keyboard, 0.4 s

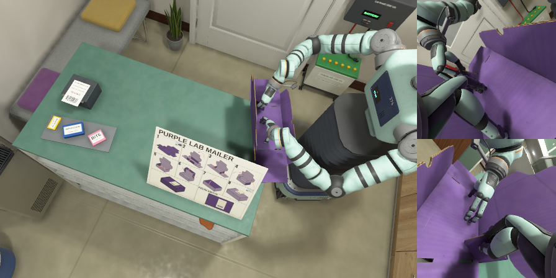R 333 1171 654, -18 98 1, -54 -9 -84, 0, tips 11 33 103, 18 41 105, 2 43 105. L 350 1208 539, -18 98 2, 3 2 -100, 81, tips 13 10 102, 18 -85 105, 3 -90 105. Base. Camera 2101, 7 92 38, 100 -8 0

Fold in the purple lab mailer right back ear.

R> d1 f12 s6 k2 e8 L> x11
